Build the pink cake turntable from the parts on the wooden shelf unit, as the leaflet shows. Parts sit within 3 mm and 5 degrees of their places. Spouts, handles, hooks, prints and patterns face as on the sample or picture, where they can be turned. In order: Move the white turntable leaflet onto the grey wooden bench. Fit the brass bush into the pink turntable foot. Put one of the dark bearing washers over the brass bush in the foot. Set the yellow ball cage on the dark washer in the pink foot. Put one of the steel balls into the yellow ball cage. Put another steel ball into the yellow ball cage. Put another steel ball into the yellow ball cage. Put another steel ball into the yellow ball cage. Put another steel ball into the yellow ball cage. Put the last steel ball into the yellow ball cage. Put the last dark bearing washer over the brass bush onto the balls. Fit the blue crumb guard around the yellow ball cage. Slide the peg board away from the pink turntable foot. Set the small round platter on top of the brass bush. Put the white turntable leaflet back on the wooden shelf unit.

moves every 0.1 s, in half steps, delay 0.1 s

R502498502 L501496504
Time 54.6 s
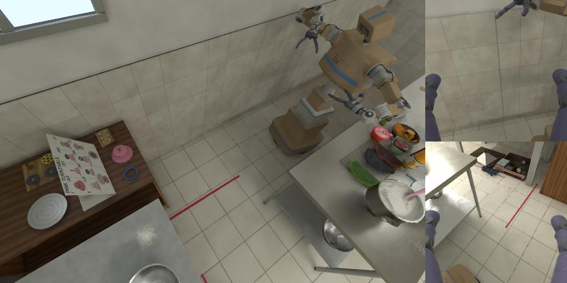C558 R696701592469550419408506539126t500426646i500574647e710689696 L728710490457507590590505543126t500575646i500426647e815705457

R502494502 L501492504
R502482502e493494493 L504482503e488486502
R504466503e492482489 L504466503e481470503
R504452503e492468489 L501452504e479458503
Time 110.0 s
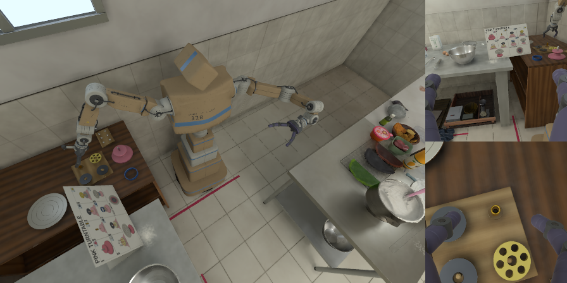C558 R316773385447582480464500593083t500450646i500549647e380671420 L614714401413507452452505587126t500575646i500426647e640710479

R490496460498492499500 B510514481
R489498460500492500500 B510514481
R489498461500492500500 B510514481
R490496462500494500500 B509513482
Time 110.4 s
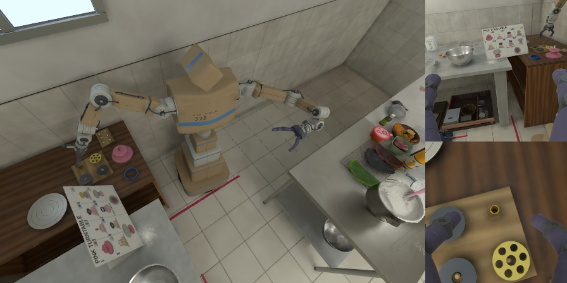C558 R317773385447582480464500593083t500450646i500549647e384674422 L617714394410507456457505590126t500575646i500426647e648710470

R489496463498494499500 B509513483
R489498466497494501500 B509513484
R490498469499494502500 B508512484
R493496471500494500500 B507510486
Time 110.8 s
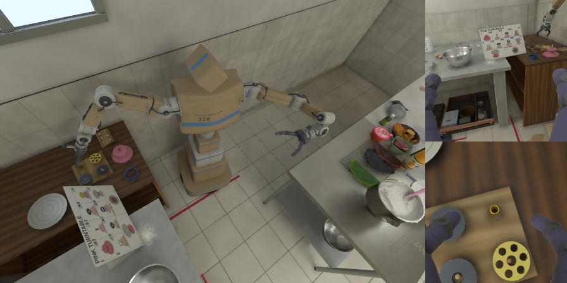C558 R316773385447582480465500594083t500450646i500549647e387677423 L620714387408507461461505592126t500575646i500426647e654710462

R492498473500494500500 B507510487
R492496477 B507509488
R496496479500496500500 B506508489
R496496483500496500500 L501498503 B505507491
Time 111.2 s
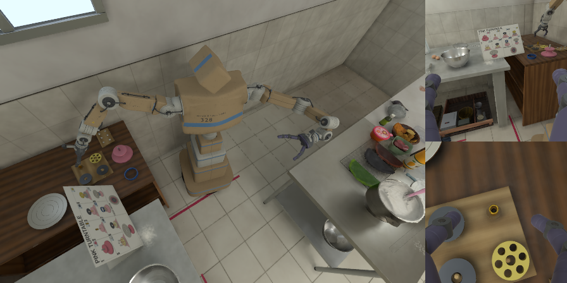C558 R316773385447583480465500594083t500450646i500549647e389679424 L621714382407507464464505593126t500575646i500426647e658710455

R494498487 B504506493
R497498490498498499500 B503505494
R498498493 B502503495
R499496496499498502500
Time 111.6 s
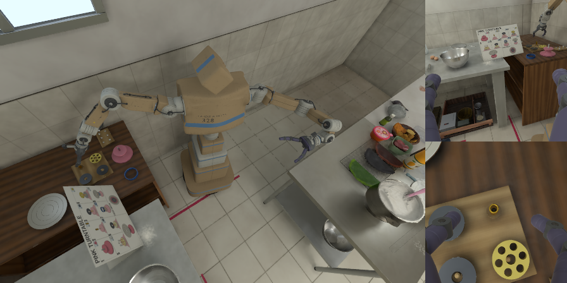C558 R317773385447583480465500594083t500450646i500549647e391681425 L622714379406507466466505594126t500575646i500426647e660710452

hold
R499496502
hold
hold
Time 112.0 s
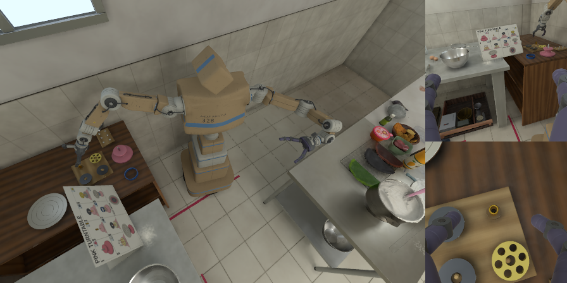C558 R316773385447582480465500594083t500450646i500549647e391681425 L622714379406507466466505594126t500575646i500426647e660710452

hold
R485514495t500511500i500489500
R470534489500498500500
R470550489t500509500i500489500
R479548493t500507500i500488500
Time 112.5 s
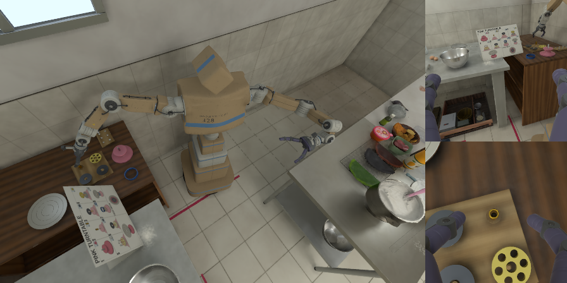C558 R312778383447582480464500593065t500460646i500541647e388689422 L622714379406507466466505594126t500575646i500426647e660710452

R492530499t500511500i500488500
R499508502t500512500i500488500
Rt500505500i500494500
Rt500502500i500498500
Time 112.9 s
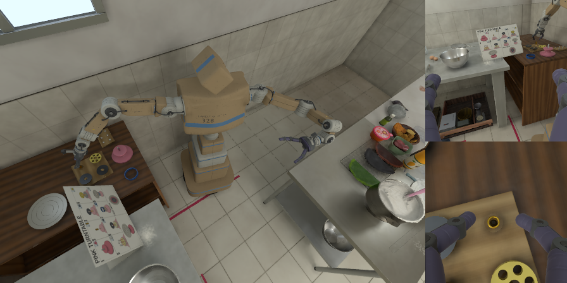C558 R310784383447582480464500593040t500472646i500528647e388694421 L622714379406507466466505594126t500575646i500426647e660710452

Rt500505499i500493498
Rt500501500i500498500
R501502503t500504499i500494498
R504516501t500501500i500498500
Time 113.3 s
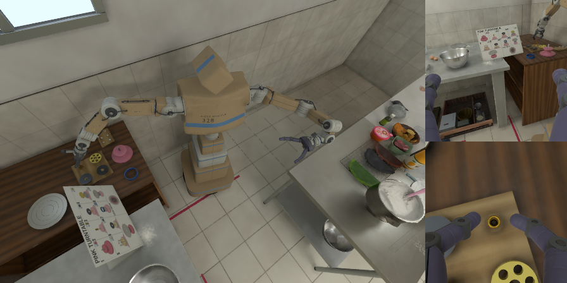C558 R310784383447582480464500593033t500474646i500523646e387694421 L622714379406507466466505594126t500575646i500426647e660710452

R504528501t500505499i500493498
R502532501t500501500i500499500
R502530501i500502501
R502524501t500499501
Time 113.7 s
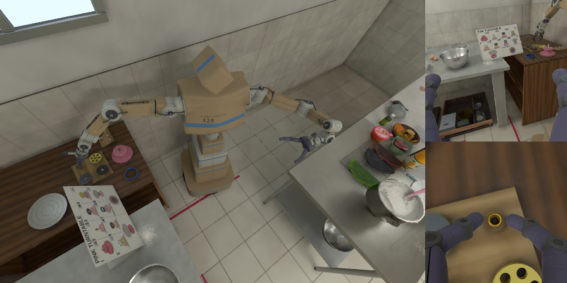C558 R311791382447582480464500593025t500477645i500519645e387699420 L622714379406507466466505594126t500575646i500426647e660710452

R501514503i500503501
hold
hold
hold
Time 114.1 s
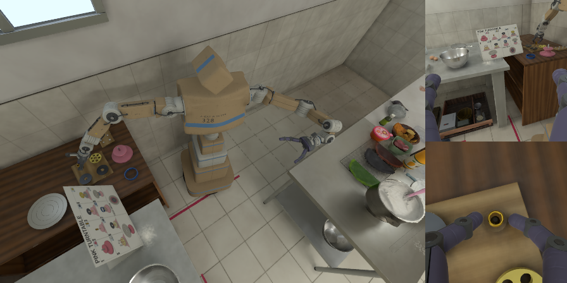C558 R311794382447582480464500593030t500476646i500523647e387701419 L622714379406507466466505594126t500575646i500426647e660710452

hold
hold
R504494501
hold
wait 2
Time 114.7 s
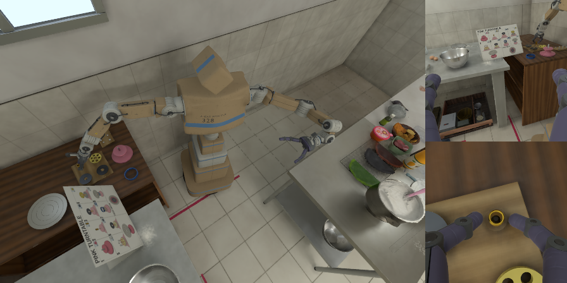C558 R311793382447582480464500593030t500476646i500523647e387701419 L622714379406507466466505594126t500575646i500426647e660710452

Rt500506500i500495500
hold
Rt500506500i500495500
Rt500506500i500495500
Rt500505500i500495500
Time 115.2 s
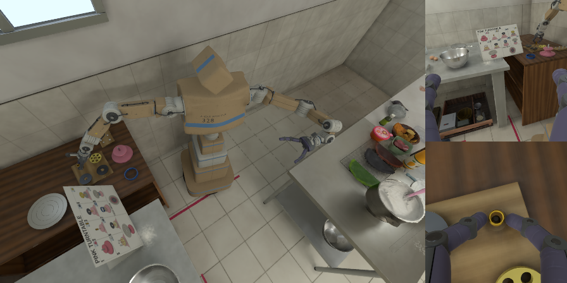C558 R311793382447582480464500593018t500483646i500518647e387701419 L622714379406507466466505594126t500575646i500426647e660710452

Rt500506500i500495500
Rt500503498i500496498
Rt500507497i500489496
Rt500510495i500483493
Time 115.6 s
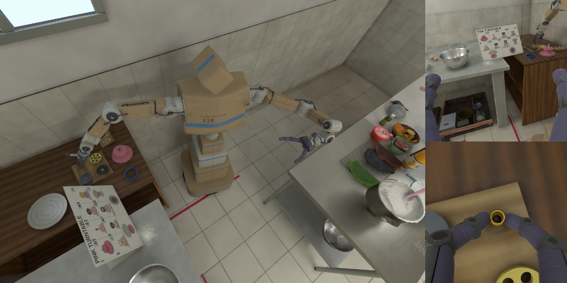C558 R311793382447582480464500593014t500486646i500516647e387701419 L622714379406507466466505594126t500575646i500426647e660710452

Rt500511495
R501492503t500512495i500483493
R504470506501502498500
R512442508499508497500t500511496
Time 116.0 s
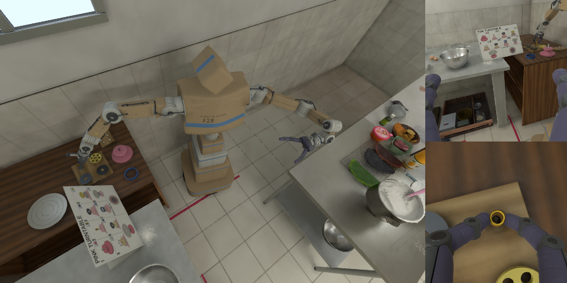C558 R311793382447582480464500593012t500487646i500515647e387699420 L622714379406507466466505594126t500575646i500426647e660710452

R527420514498518499500
R542408519500528500500
R558416527502534501500
R573428535501536498500
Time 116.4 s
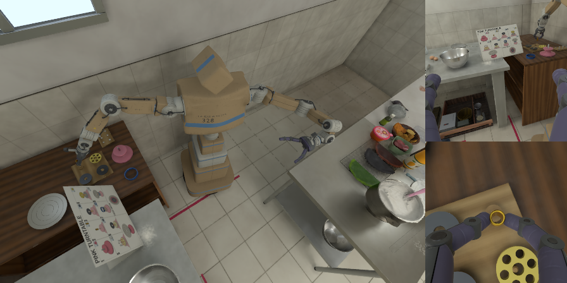C558 R317777385445582487478500598012t500487646i500515647e391681423 L622714379406507466466505594126t500575646i500426647e660710452

R586454539501536498500e523442519
R594476546501536498500
R600492548503536499500
R600496548503534499500
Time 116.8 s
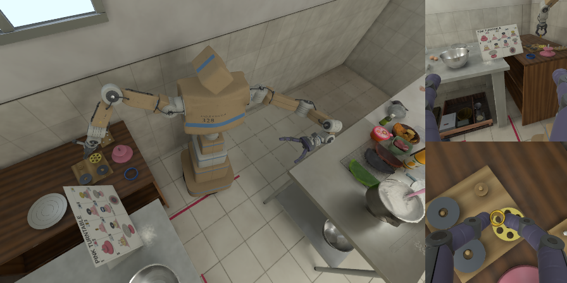C558 R335769394443582501503501600012t500487646i500515647e395671426 L622714379406507466466505594126t500575646i500426647e660710452

R602498547501534498500
R599498548501534498500
R600500548503534499500
R590502545502532501500
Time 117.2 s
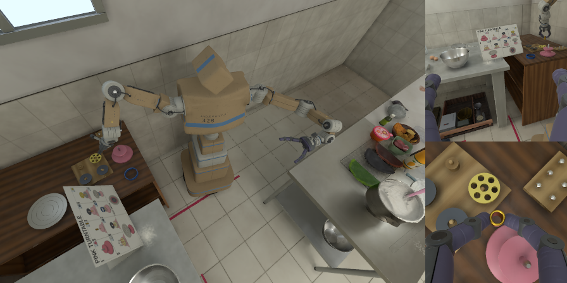C558 R356769403445583515526500596012t500487646i500515647e398667425 L622714379406507466466505594126t500575646i500426647e660710452

R574508537500528500500
R556514528501524498500
R530512517
R512506508501506498500
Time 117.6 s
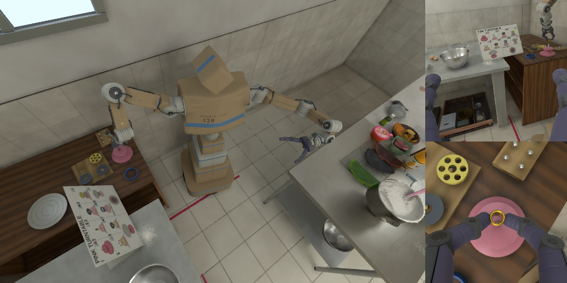C558 R370771410449582524543500590012t500487646i500515647e398668421 L622714379406507466466505594126t500575646i500426647e660710452

hold
hold
hold
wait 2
R499500502
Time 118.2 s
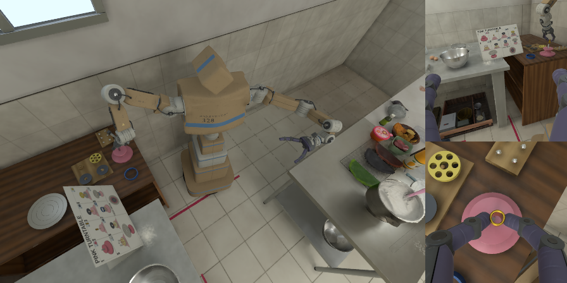C558 R371771410449583525544500590012t500487646i500515647e398669421 L622714379406507466466505594126t500575646i500426647e660710452

hold
hold
hold
R494504498
R491512497
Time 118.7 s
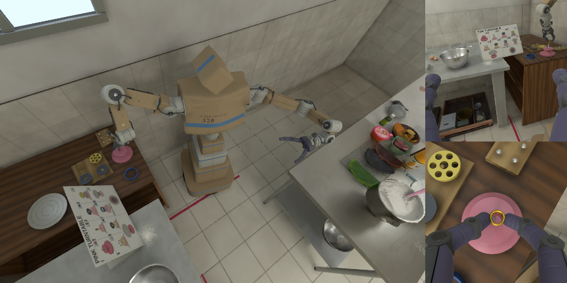C558 R370772410449583525544500590012t500487646i500515647e398669421 L622714379406507466466505594126t500575646i500426647e660710452

R492520497
R496522499
R498524499
R499524502
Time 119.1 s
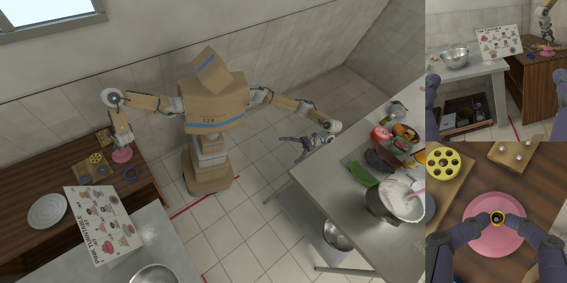C558 R369777409450583525544500590012t500487646i500515647e396674418 L622714379406507466466505594126t500575646i500426647e660710452

R501524503
R501524503
R501520503
R499516502
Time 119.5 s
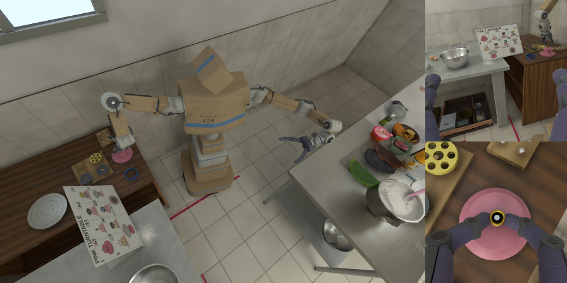C558 R369782409450583525544500590012t500487646i500515647e394678417 L622714379406507466466505594126t500575646i500426647e660710452

hold
hold
hold
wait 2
Rt500508497i500487495
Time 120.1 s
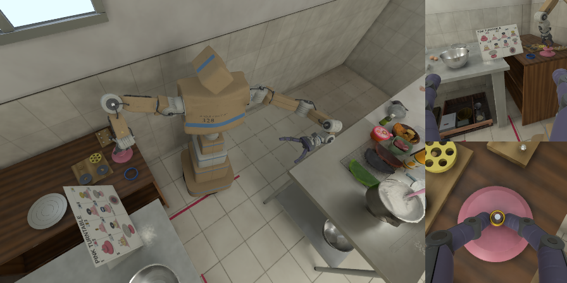C558 R369783409450583525544500590012t500486646i500515647e394679416 L622714379406507466466505594126t500575646i500426647e660710452

Rt500503499i500495499
Rt500499500i500501500
Rt500497500i500503500
Rt500495500i500505500
Rt500482499i500517499
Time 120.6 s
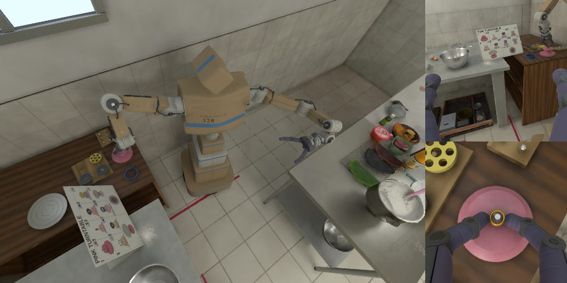C558 R369783409449583525544500590019t500483646i500518647e394679416 L622714379406507466466505594126t500575646i500426647e660710452

Rt500473499i500526499
Rt500471500i500528500
Ri500519500
hold
